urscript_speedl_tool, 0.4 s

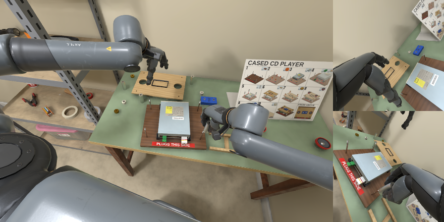R 166 512 309, 1 100 1, -35 -1 94, 12, tips 17 30 123, 25 61 124, 6 56 124, -14 43 56. L -39 389 482, -1 100 -1, -48 -1 -88, 96, tips 17 13 122, 29 -106 123, 6 -107 125, -13 -40 67. Base. Camera 1494, 0 80 60, 100 0 0

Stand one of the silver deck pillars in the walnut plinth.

speedl(in_tool([0.010, 0.014, 0.021, -0.01, -0.10, -0.02]), a=5) # right
rq_move(255) # right
set_thumb([0.000, 0.000, 0.000]) # right
set_index([0.000, 0.000, 0.000]) # right
set_middle([0.000, 0.000, 0.000]) # right
set_ring([0.000, 0.000, 0.000]) # right
speedl(in_tool([0.000, 0.000, 0.000, 0.00, 0.00, 0.00]), a=5) # left
rq_move(0) # left
set_thumb([0.000, 0.000, 0.000]) # left
set_index([0.000, 0.000, 0.000]) # left
set_middle([0.000, 0.000, 0.000]) # left
set_ring([0.000, 0.000, 0.000]) # left
set_base([0.000, 0.000, 0.000])
